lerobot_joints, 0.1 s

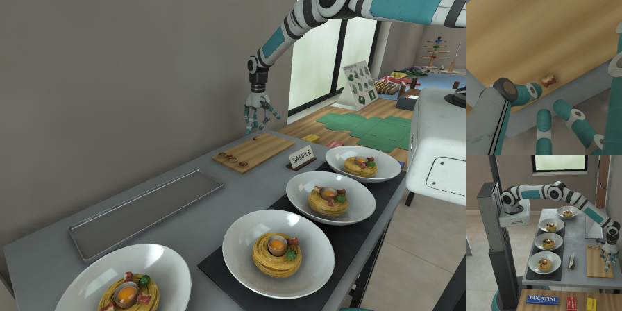R joints 28 71 53 0 56 -20, 684 -331 73, 0 0 -100, 99 -15 0, 21, tips 0 -18 147, 110 -36 132, 11 15 147, -11 15 147, -113 -37 129. Torso joints 829. Base. Camera 201 557 456, 51 -73 -46, -83 -56 -3
{"j1.pos": 28.0, "j2.pos": 71.0, "j3.pos": 52.8, "j4.pos": 0.0, "j5.pos": 56.0, "j6.pos": -19.6, "grip.pos": 13, "thumb_x.pos": 0.0, "thumb_y.pos": -18.1, "thumb_z.pos": 147.0, "index_x.pos": 109.5, "index_y.pos": -35.5, "index_z.pos": 132.2, "middle_x.pos": 11.1, "middle_y.pos": 15.4, "middle_z.pos": 147.2, "ring_x.pos": -11.5, "ring_y.pos": 15.1, "ring_z.pos": 147.0, "little_x.pos": -112.5, "little_y.pos": -36.8, "little_z.pos": 129.5, "t1.pos": 829.4, "forward.pos": 0.0, "left.pos": 0.0, "turn_left.pos": 0.0}

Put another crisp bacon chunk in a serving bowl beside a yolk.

{"j1.pos": 27.6, "j2.pos": 72.9, "j3.pos": 51.3, "j4.pos": 0.0, "j5.pos": 55.6, "j6.pos": -19.2, "grip.pos": 17, "thumb_x.pos": 0.0, "thumb_y.pos": -21.1, "thumb_z.pos": 147.0, "index_x.pos": 113.0, "index_y.pos": -36.6, "index_z.pos": 128.7, "middle_x.pos": 12.1, "middle_y.pos": 17.4, "middle_z.pos": 147.2, "ring_x.pos": -12.5, "ring_y.pos": 17.1, "ring_z.pos": 147.0, "little_x.pos": -112.5, "little_y.pos": -36.8, "little_z.pos": 129.6, "t1.pos": 829.3, "forward.pos": 0.0, "left.pos": -0.1, "turn_left.pos": 0.0}
